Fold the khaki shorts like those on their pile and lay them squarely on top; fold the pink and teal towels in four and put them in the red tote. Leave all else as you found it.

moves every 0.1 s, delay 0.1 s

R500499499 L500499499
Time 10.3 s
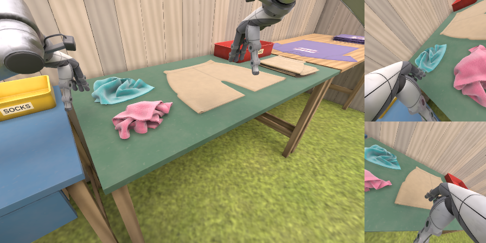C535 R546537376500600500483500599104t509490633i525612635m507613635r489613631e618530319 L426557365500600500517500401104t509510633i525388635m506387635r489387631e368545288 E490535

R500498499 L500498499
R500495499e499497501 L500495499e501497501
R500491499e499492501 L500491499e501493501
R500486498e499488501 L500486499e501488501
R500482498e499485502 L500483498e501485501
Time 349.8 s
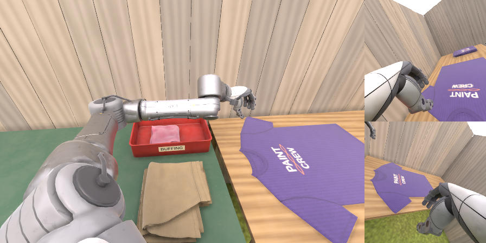C535 R634593266500598518557485581048t513519635i524583636m506583635r489583632e631594161 L566594395541591507429536440040t514477634i525421635m507421635r488420631e441579366 E546536

L477503466492502510500e499520494
L479502472494502509500e500516495
L483501479496502507500e501512496
L488500485498502505500e501506498
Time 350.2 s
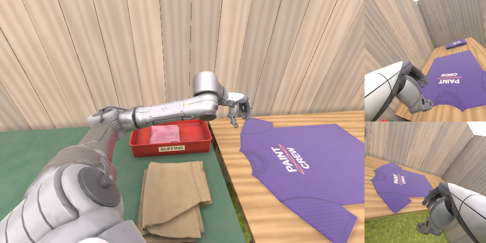C535 R634593266500598518557485581048t513519635i524583636m506583635r489583632e631594161 L557595382529596497424521439040t514477634i525421635m507421635r488420631e440586364 E546536

L493500492e501503499
hold
hold
hold
E493501
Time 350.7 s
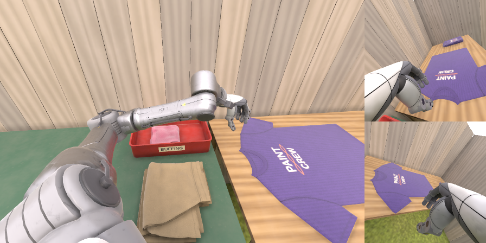C535 R634593266500598518557485581048t513519635i524583636m506583635r489583632e631594161 L556595381528596497423520439040t514477634i525421635m507421635r488420631e440587363 E546536

E472504
E439510
E405515
E381520
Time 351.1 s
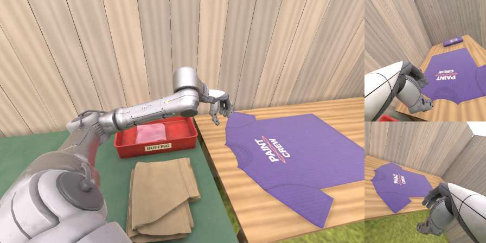C537 R624592292497598518539485591048t513519635i524583636m506583635r489583632e641594188 L525595389528596502436520425040t514477634i525421635m507421635r488420631e414586349 E534537

E372521
E381519
E407515
E444509
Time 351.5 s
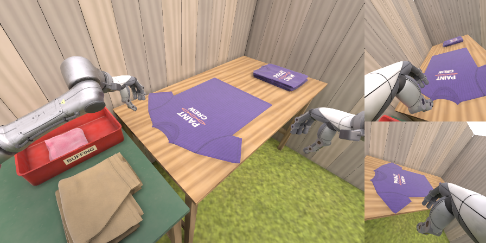C542 R574591346488598514487485598048t513519635i524583636m506583635r489583632e643592267 L439593379523596516484520403040t514477634i525421635m507421635r488420631e365584288 E503542

hold
hold
hold
hold
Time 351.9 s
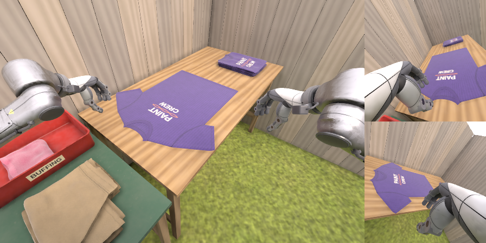C543 R568590350487598513482485597048t513519635i524583636m506583635r489583632e640592275 L431593375522596517489520403040t514477634i525421635m507421635r488420631e362584280 E500543

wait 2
B499501501
B494504507
B485509518
B475516531
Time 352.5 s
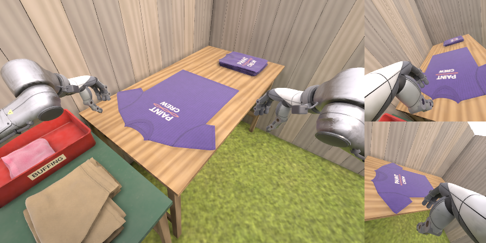C543 R567591350487598513482485597048t513519635i524583636m506583635r489583632e639592273 L431593375521596517489520403040t514477634i525421635m507421635r488420631e361584278 E500543

B465521543
B457526553
B450530560
B445532566
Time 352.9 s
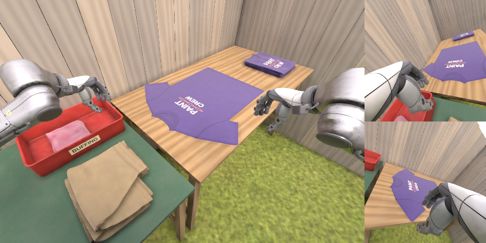C543 R568590350487598513482485597048t513519635i524583636m506583635r489583632e644592273 L431593375522596517489520403040t514477634i525421635m507421635r488420631e366584285 E500543

B442533570
B442533571
B444533569
B447531564
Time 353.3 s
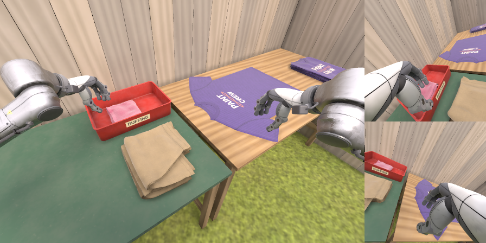C543 R568590350487598513482485597048t513519635i524583636m506583635r489583632e644592274 L431593375522596518489520403040t514477634i525421635m507421635r488420631e366584286 E500543

B452529559
B459524550
B468519540
B478514528
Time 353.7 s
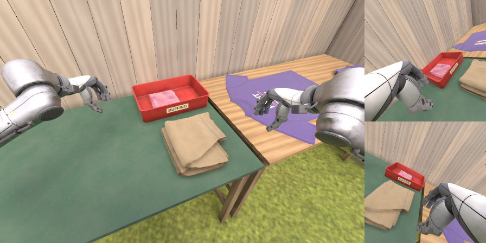C543 R568590351487598513482485597048t513519635i524583636m506583635r489583632e642592276 L432593376522596518489520403040t514477634i525421635m507421635r488420631e364584281 E500543

B488508515
B496504505
B500506502
B499513503
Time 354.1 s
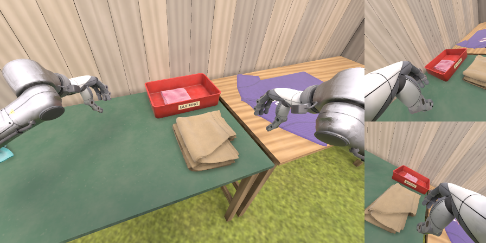C543 R567591351487598513482485597048t513519635i524583636m506583635r489583632e640592274 L431593376522596517489520403040t514477634i525421635m507421635r488420631e362584280 E500543

B497520506
B496527508
B495534510
B494540512
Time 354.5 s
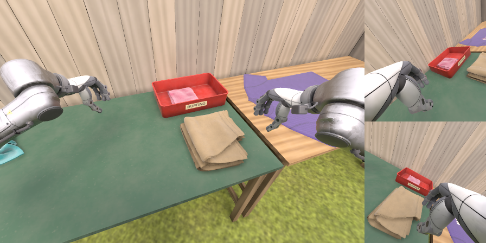C543 R567590350487598513482485597048t513519635i524583636m506583635r489583632e642592275 L431592375522596518489520403040t514477634i525421635m507421635r488420631e364584281 E500543

B494545514
B493551516
B492556518
B491560519
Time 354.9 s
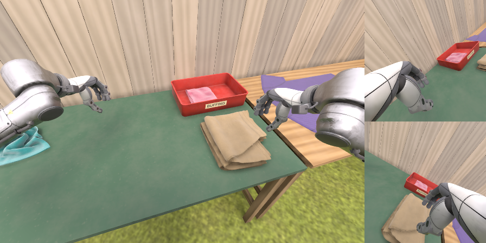C543 R567591350487598513482485597048t513519635i524583636m506583635r489583632e643592274 L431593375522596517489520403040t514477634i525421635m507421635r488420631e365584281 E500543

B491564520
B490567521
L499500499 B490569522
B489572522
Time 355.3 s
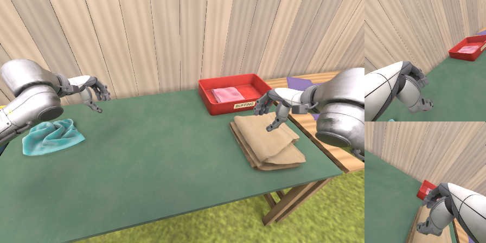C543 R568590350487598513482485597048t513519635i524583636m506583635r489583632e640592275 L431593375522596517489520403040t514477634i525421635m507421635r488420631e362584280 E500543

B489574523
B489574523
B489574523
B489573522
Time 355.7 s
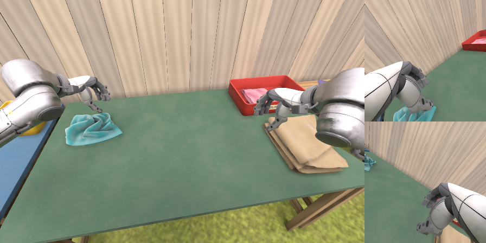C543 R568590350487598513482485597048t513519635i524583636m506583635r489583632e641592275 L431593375522596517489520403040t514477634i525421635m507421635r488420631e363584280 E500543

B489572523
B489569522
B490566521
B491563520
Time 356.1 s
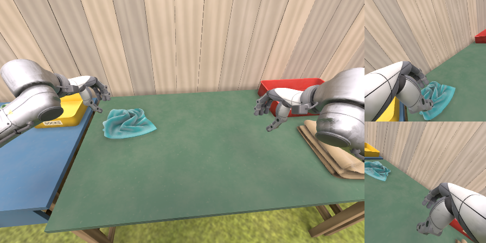C543 R568590350487598513482485597048t513519635i524583636m506583635r489583632e641592275 L431593375522596517489520403040t514477634i525421635m507421635r488420631e363584280 E500543

B491560519
B492555517
B493550515
B494545514
